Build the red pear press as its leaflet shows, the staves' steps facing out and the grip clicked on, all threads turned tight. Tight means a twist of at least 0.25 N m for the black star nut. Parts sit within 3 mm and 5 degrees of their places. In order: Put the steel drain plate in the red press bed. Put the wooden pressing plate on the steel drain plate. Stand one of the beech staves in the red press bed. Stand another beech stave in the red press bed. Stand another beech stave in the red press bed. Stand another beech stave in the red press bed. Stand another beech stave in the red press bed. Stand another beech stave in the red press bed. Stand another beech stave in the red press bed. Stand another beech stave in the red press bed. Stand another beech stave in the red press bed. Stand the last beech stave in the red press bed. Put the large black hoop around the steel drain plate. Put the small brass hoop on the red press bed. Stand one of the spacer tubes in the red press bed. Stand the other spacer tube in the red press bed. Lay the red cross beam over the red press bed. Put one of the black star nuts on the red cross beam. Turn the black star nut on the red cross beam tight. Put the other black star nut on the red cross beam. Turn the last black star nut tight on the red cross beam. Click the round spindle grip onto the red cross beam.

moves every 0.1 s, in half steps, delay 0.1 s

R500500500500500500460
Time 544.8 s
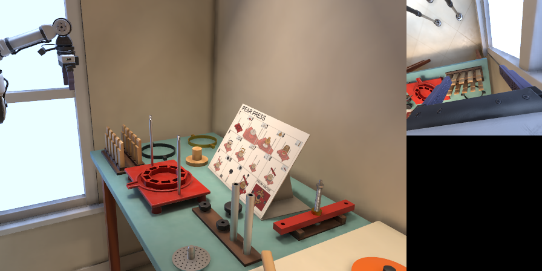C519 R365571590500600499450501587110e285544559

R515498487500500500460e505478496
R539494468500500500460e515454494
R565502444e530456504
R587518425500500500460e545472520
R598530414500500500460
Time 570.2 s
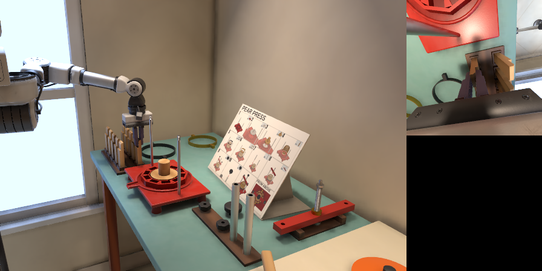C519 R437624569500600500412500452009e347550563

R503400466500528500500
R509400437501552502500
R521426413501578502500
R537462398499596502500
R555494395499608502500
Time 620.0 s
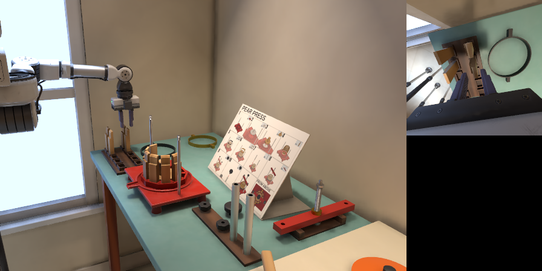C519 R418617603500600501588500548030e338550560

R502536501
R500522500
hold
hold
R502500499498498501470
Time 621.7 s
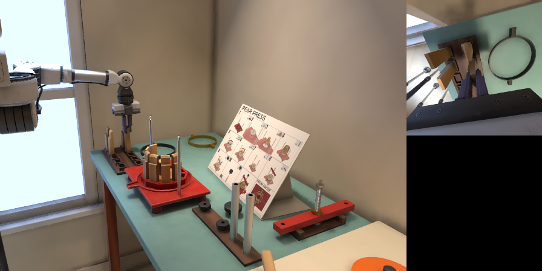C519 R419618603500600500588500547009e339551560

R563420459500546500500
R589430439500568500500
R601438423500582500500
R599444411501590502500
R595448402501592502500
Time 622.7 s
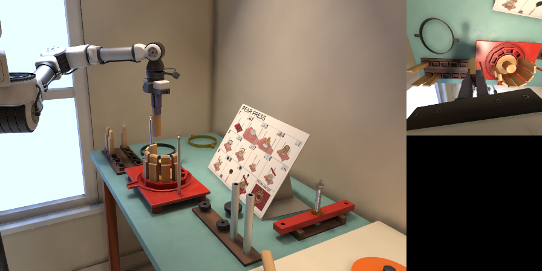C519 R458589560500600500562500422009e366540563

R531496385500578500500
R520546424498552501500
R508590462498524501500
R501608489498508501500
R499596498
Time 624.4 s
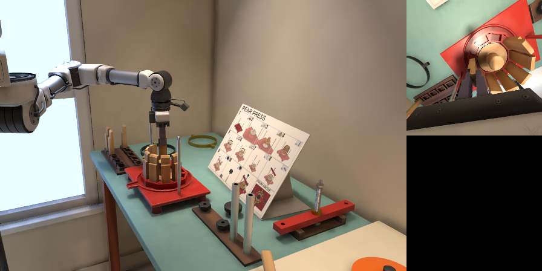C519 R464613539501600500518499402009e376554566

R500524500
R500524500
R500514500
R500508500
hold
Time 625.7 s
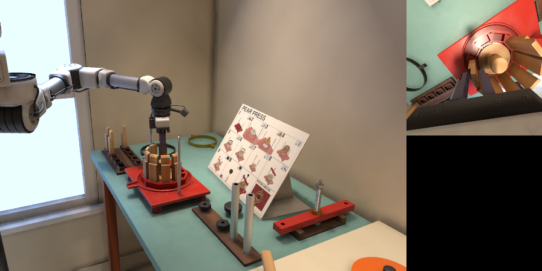C519 R464618539501600500518499402025e377556566

hold
hold
hold
R500468500500500500504
R501436502
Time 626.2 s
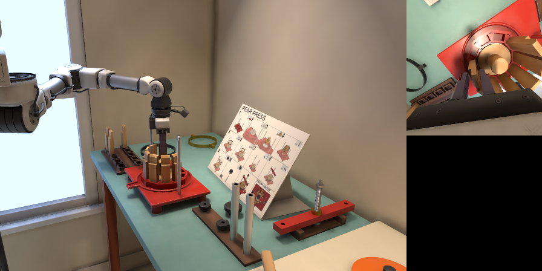C519 R464618539501600500518500402025e377556566

R498414513500504500500
R495416533500512500500
R488440572501526502500
R480468606501536502500
R467488624501546502500
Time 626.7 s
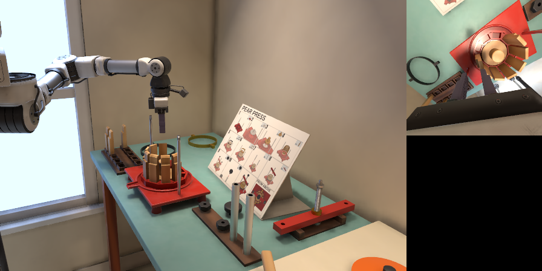C519 R463600546501600500509500400029e374548565

R453498626502550499500
R436506618502554499500e443528504
R423512609502556501500
R409518595501558502500
R394522580501558502500
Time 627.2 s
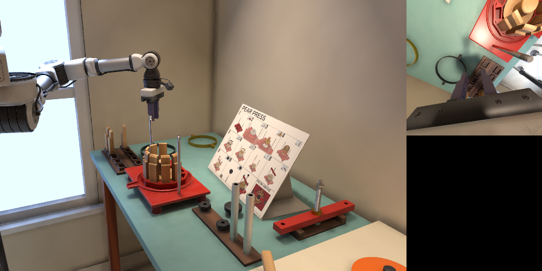C519 R450600577501600500464500407029e360553566

R385526562501556502500
R378528547502554501500
R373532530501550502500
R374534518501546502500
R396540509501536502500
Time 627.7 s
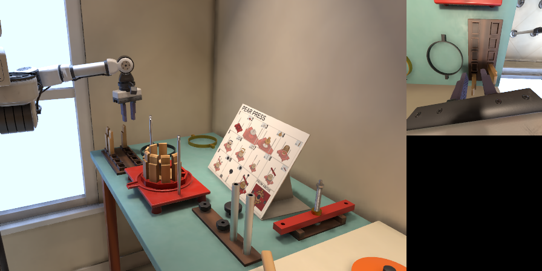C519 R420607593501600500424501435029e335560560

R426544503501526502500
R461534501
R483520499499504502500
R496508501
R498502501500500500500
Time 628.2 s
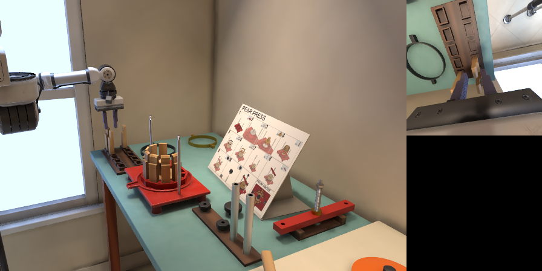C519 R403615594500600500413500451029e322565554

R500500500
hold
hold
R499518504
R500538506500502500500
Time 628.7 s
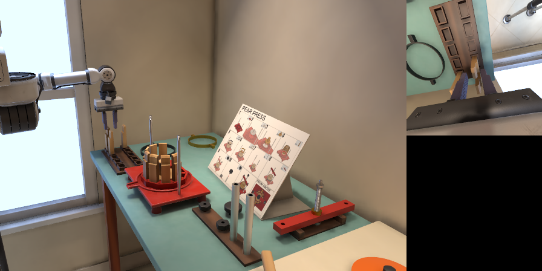C519 R403616594500600500413500451029e321565554

R499544504
R500538500
R498522501
R500508500
hold
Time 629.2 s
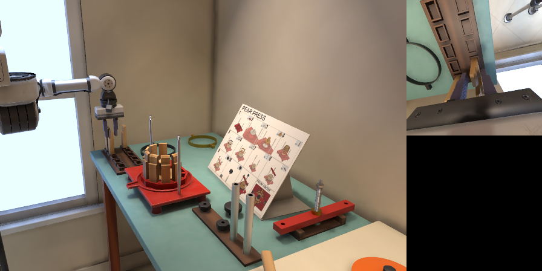C519 R402625595500600500412500452029e321569554

R500500500500500500470
hold
R500500500
hold
hold
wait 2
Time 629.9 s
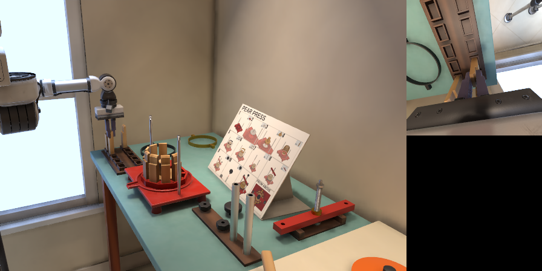C519 R403625595500600500412500452010e321569554

hold
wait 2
R501464498e501488502
R504428493500494500500
R519414465500476500500
R538420435500454500500
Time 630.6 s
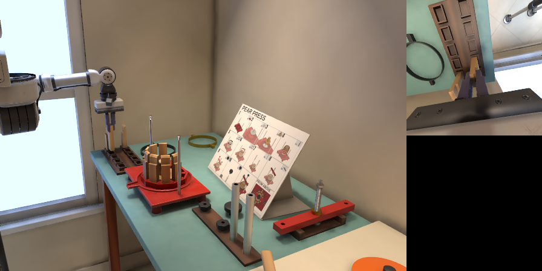C519 R403615594500600500414500449010e322566554

R555428409500434500500
R568436397498422499500
R577442392498416499500
R582444393499412498500
R589444395499410498500
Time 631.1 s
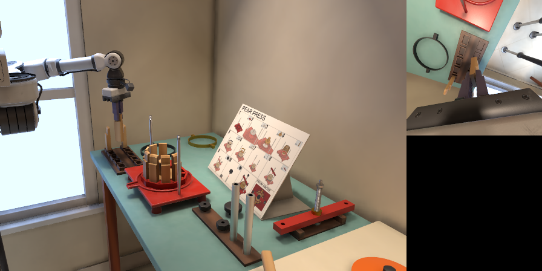C519 R419597569500600500462500408010e329553556

R593446398499410498500
R600448405499410498500
R603452408499410498500e607430504
R610460412499408498500e621460509
R615474417499406496500e632494512
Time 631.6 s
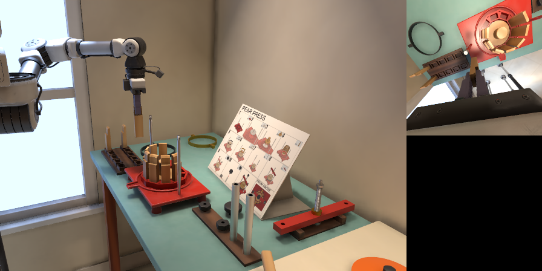C519 R444584544499600501541501409010e352534559

R621494421499406496500e638504504
R623510427499406498500e640508493
R621522436499410498500e632502481
R612534447501420498500e619522480
R576566468501446498500e581544493
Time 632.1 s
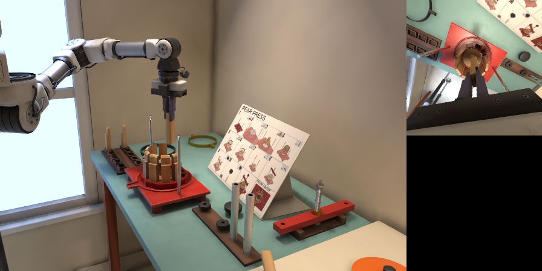C519 R475585525499600500595501468010e387534559

R537602485499472498500
R512610499
R502596501
R501562502
R498530501
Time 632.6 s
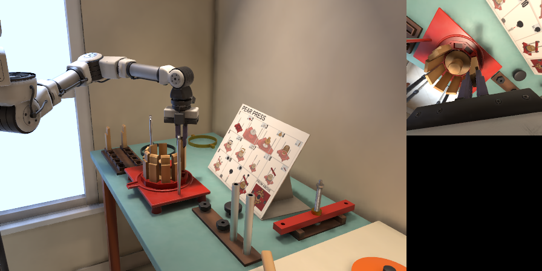C519 R482608521500600500599500487010e400545559

R498508501
R498504501
hold
hold
hold
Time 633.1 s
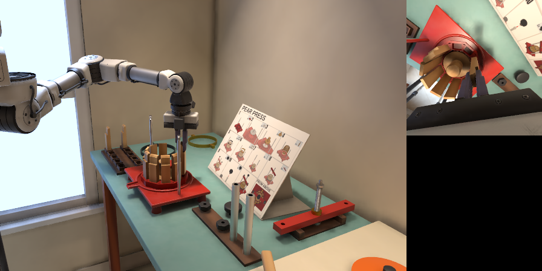C519 R482611521500600500599500486010e400547559

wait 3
R498502501
R498506501498500501500
R498510501
R500514500498500501500
R499520498
R499522498
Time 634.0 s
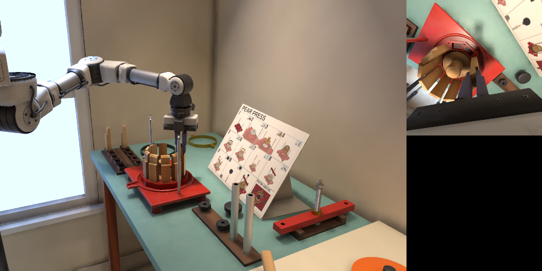C519 R482613521500600498599500486010e399548560

R500524500
R501522502
R500514500
R500506500
hold
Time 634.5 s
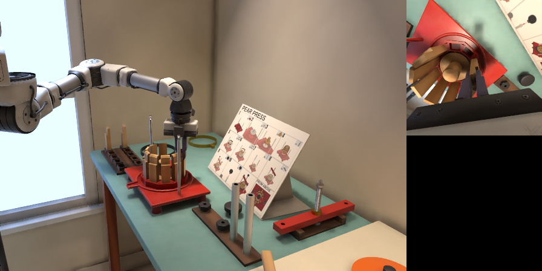C519 R482618521500600498599500486010e400551560

hold
R500504500500500500516
hold
hold
hold
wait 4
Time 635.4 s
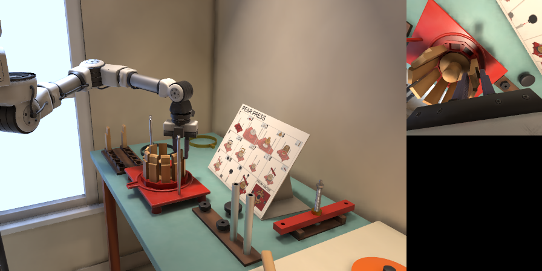C519 R482618521500600498599500486026e400551560

R499468502500500500504
R496436509500498500500
R486432539500494500500
R473448572500488500500
R457468604500482500500e430494518
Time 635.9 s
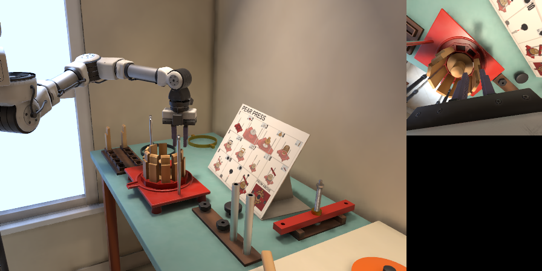C519 R480607527500600499599500489026e397546560

R449478619500480500500e422500518
R440488623501480502500e421502514
R435490623502480501500e422500510
R430496620502478501500
R426500617502478499500
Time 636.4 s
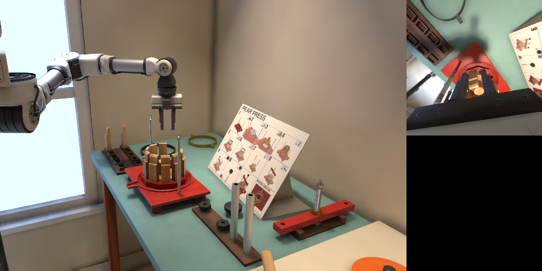C519 R466602558500600499600500507030e377545564

R421506614500478500500
R417508609500478500500
R411512605501478502500
R408514601502478501500
R403516599502480501500
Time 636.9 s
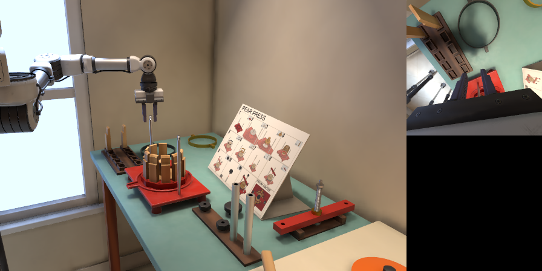C519 R444604586500600499596500527030e358547564

R400516595502480499500
R397518590502480499500
R397522584500480500500
R413532567501484502500e460526493
R437540547502488501500
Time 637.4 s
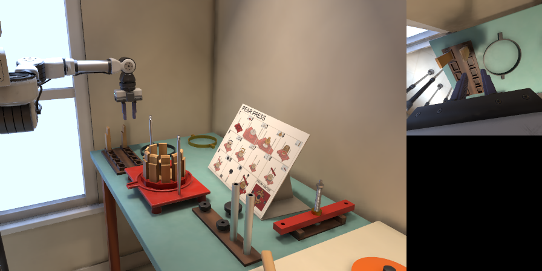C519 R418610610500600499590500544030e342550561

R465534525502492499500
R486520510
R498508501
hold
hold
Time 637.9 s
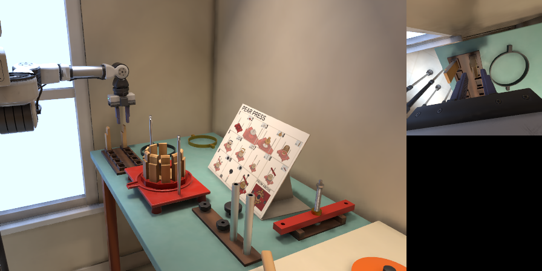C519 R412616615500600500588499548030e338555561

hold
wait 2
R502520499
R502538499
R502544499
R502538501
